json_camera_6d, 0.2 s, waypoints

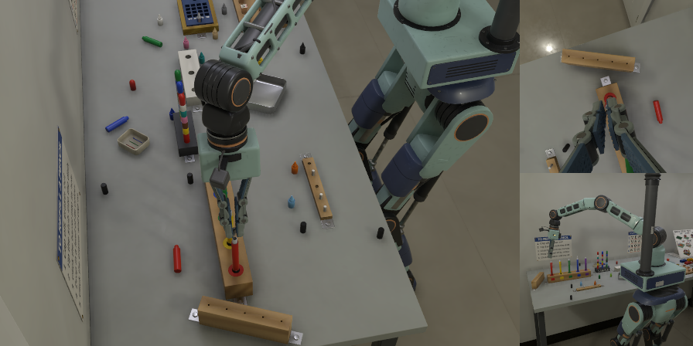R -46 91 1163, 3 79 61, -99 11 -9, 5. Base. Camera 1921, 0 -65 -76
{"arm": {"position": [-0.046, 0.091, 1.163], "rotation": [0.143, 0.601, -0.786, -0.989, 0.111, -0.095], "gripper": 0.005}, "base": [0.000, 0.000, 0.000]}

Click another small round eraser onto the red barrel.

{"arm": {"position": [-0.046, 0.096, 1.169], "rotation": [0.147, 0.599, -0.787, -0.989, 0.115, -0.097], "gripper": 0.000}, "base": [0.000, 0.000, 0.000]}
